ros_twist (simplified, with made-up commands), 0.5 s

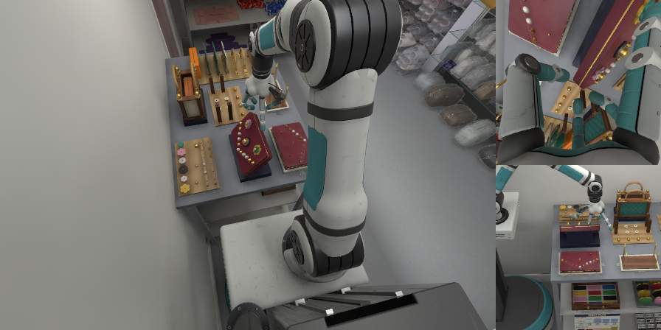R 598 5 208, 0 0 -100, 42 91 0, 40, tips 0 -34 136, 111 -36 131, 15 21 133, -14 19 133, -112 -36 129. Base. Head -12 60. Camera 8 173 825, 49 -10 -87, -21 -98 0

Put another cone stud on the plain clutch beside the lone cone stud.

twist: {linear: {x: -0.011, y: 0.108, z: -0.013}, angular: {x: 0.00, y: 0.00, z: 0.03}}
gripper: {position: 0.022}
thumb: {thumb_x: 0.000, thumb_y: 0.020, thumb_z: -0.001}
index: {index_x: 0.000, index_y: 0.000, index_z: 0.000}
middle: {middle_x: -0.004, middle_y: -0.005, middle_z: 0.001}
ring: {ring_x: 0.004, ring_y: -0.006, ring_z: 0.000}
little: {little_x: 0.000, little_y: 0.000, little_z: 0.000}
cmd_vel: {linear: {x: 0.000, y: 0.000}, angular: {z: 0.000}}
head: {pan: 0.00, tilt: 0.00}
